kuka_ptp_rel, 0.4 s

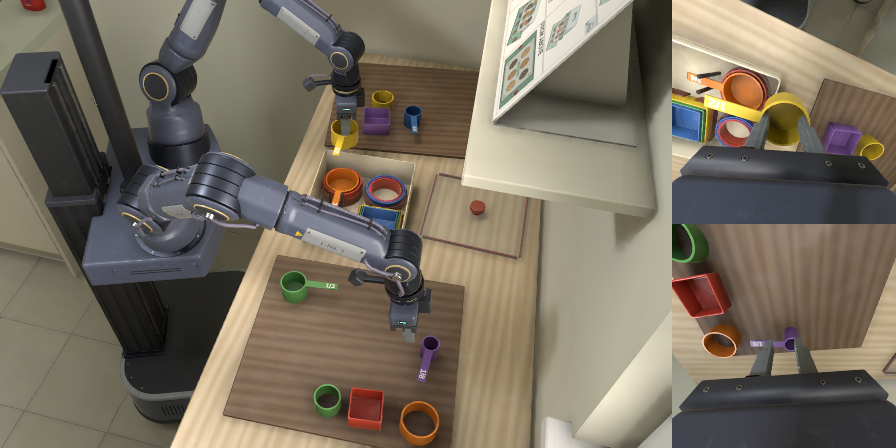R joints 31 37 10 66 -25 61 0, 554 -489 124, 16 -4 -99, 29 96 0, 29. L joints -23 37 -3 89 -20 62 27, 490 81 144, 0 1 -100, 7 100 1, 41. Torso joints 533. Base. Camera 350 -1082 1143, 6 65 -76, 100 -10 0

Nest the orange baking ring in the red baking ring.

R: PTP_REL {A1 7.24, A2 6.52, A3 1.00, A4 -15.97, A5 3.30, A6 4.32, A7 -12.32}
L: PTP_REL {A1 -4.98, A2 3.39, A3 0.99, A4 -2.08, A5 0.82, A6 0.47, A7 5.62}
L: GRIP(43.7)
